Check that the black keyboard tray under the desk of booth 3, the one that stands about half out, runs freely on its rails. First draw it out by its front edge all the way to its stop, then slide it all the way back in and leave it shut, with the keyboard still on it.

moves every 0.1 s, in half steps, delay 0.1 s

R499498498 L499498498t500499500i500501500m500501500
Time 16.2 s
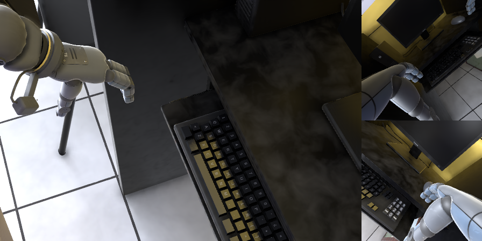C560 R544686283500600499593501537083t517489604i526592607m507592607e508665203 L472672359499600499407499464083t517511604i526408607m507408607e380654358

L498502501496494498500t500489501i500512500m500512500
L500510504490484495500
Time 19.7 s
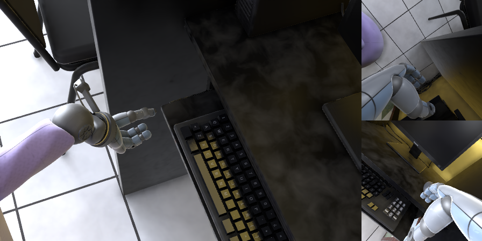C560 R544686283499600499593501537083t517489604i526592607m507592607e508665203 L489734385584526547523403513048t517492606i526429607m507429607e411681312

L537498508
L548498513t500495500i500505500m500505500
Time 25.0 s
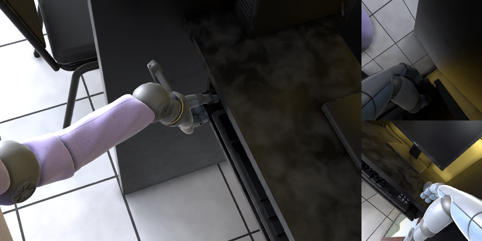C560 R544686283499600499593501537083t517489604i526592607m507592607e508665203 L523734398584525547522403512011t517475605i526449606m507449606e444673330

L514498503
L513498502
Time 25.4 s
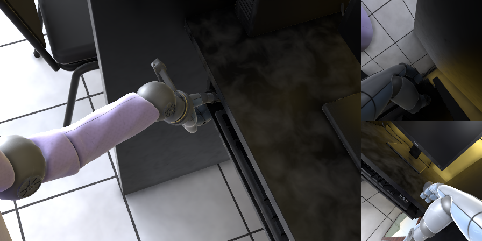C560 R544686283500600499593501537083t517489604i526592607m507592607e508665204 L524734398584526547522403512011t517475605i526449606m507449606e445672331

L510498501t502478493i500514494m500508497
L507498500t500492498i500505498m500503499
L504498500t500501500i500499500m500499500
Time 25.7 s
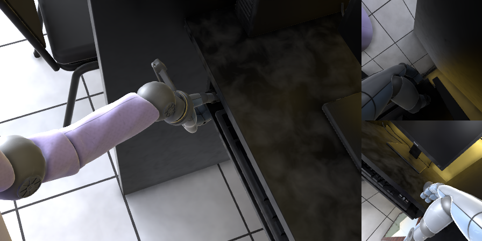C560 R544686283499600499593501537083t517489604i526592607m507592607e508665204 L524734398584526547522403512012t517477606i526449606m507449606e445672331

L503498498t500503500i500497500m500497500
L495496496t500504500i500495500m500495500
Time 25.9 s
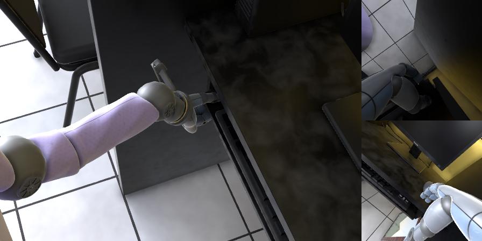C560 R544686283499600499593501537083t517489604i526592607m507592607e508665204 L524734398584526547522403512015t517479606i526448606m507448606e445672331

L483496492t500514499i500482500m500483500
L463496485t500522499i500478500m500483501e462520483
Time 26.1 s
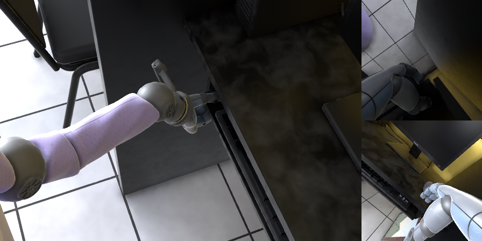C560 R545686283499600499593501537083t517489604i526592607m507592607e508665204 L523735397584526547523403513026t517483606i526442606m507442606e444673329

L444494478t500515499i500483500m500484500
L428496474t500505500m500491500
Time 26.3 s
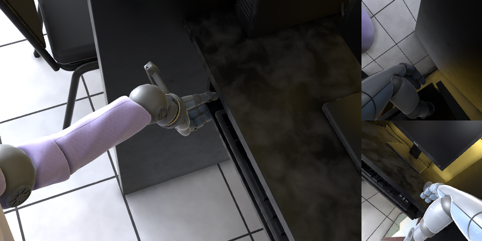C560 R544686283499600499593501537083t517489604i526592607m507592607e508665204 L517734395584526547523403513052t517496605i526429607m507429607e437676326

L420496469
L420496469
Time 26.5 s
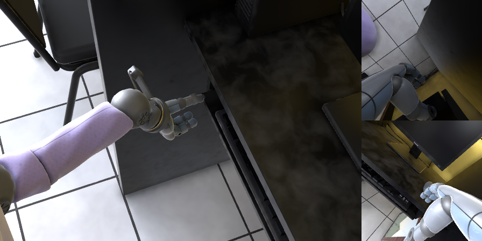C560 R544686283499600499593501537083t517489604i526592607m507592607e508665204 L509734392584526547523403513056t517496605i526425607m507425607e429679321

L428498471
L448498480t500499500e453506480
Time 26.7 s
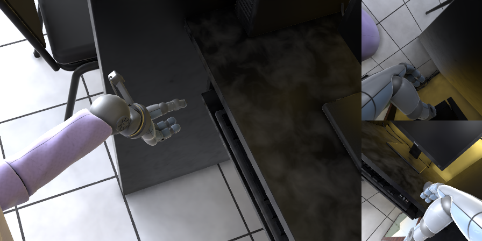C560 R544686283499600499593501537083t517489604i526592607m507592607e508665204 L499734388584526547523403513055t517496605i526425607m507425607e422681317

L466498486
L482496494
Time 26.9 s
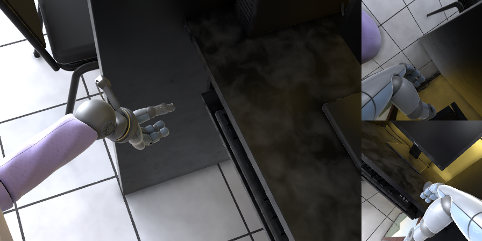C560 R544686283499600499593501537083t517489604i526592607m507592607e508665204 L497734387584526547523403513055t517495605i526425607m507425607e418681315

L493498497
hold
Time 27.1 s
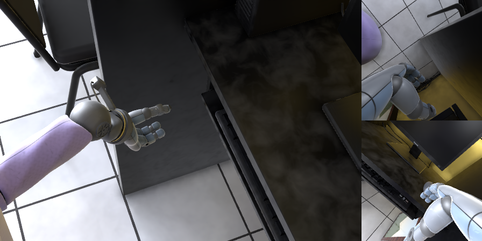C560 R544686283499600499593501537083t517489604i526592607m507592607e508665204 L496734387584526547523403513055t517495605i526425607m507425607e418681315

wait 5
L501498497
hold
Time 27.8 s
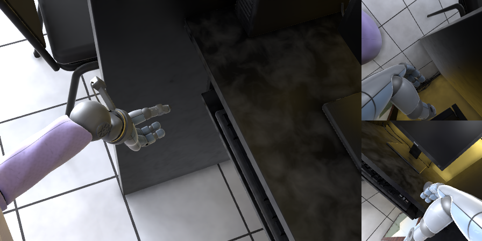C560 R544686283499600499593501537083t517489604i526592607m507592607e508665204 L496734387584526547523403513055t517495605i526425607m507425607e418681315

hold
hold
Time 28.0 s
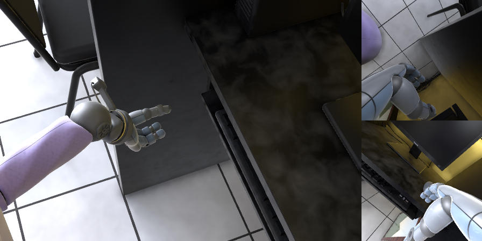C560 R544686283499600499593501537083t517489604i526592607m507592607e508665204 L496734387584526547523403513055t517495605i526425607m507425607e418681315

hold
hold
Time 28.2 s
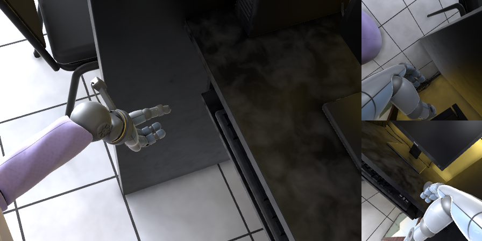C560 R544686283499600499593501537083t517489604i526592607m507592607e508665204 L496734387584526547523403513055t517495605i526425607m507425607e418681315

hold
hold
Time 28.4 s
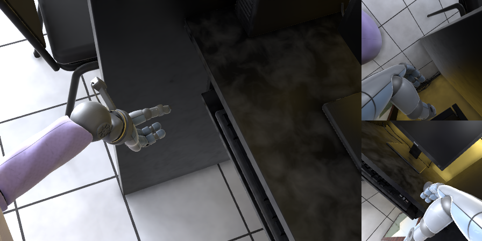C560 R544686283499600499593501537083t517489604i526592607m507592607e508665203 L496734387584526547523403513055t517495605i526425607m507425607e418681315

hold
hold
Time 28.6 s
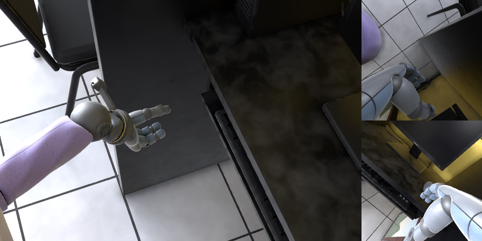C560 R544686283499600499593501537083t517489604i526592607m507592607e508665203 L496734387584526547523403513055t517495605i526425607m507425607e418681315

done
